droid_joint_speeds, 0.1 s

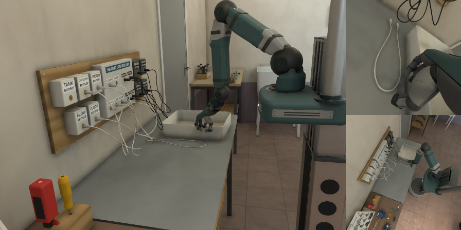R joints 29 47 136 -36 2, 414 -177 72, -4 5 -100, 86 -51 -6, 13, tips 17 27 107, 18 67 107, 7 43 74. Torso joints 757. Base. Camera 173 1135 566, 28 -92 -28, -96 -28 -5

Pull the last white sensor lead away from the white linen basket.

[-0.11, 0.67, -0.18, -0.68, 0.63, 0.86, 0.000, 0.000, 0.000, 0.000, 0.000, 0.000, 0.000, 0.000, 0.000, 0.001, 0.000, 0.000, 0.00]
